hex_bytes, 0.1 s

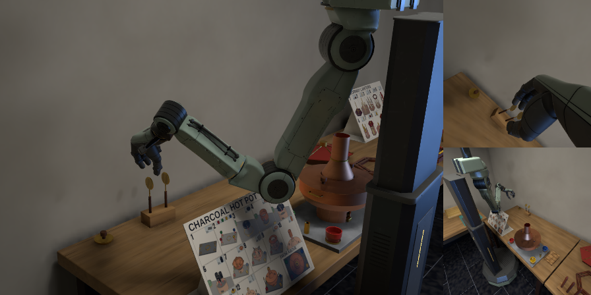R -204 562 1391, 10 94 33, -70 -17 69, 38, tips 20 28 148, 31 85 150, 8 85 150, -13 48 80. Base. Camera 872, 1 34 94, 100 -2 0

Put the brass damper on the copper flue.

9058C781B843806785AB6800800800800800800800800800800800800800800800
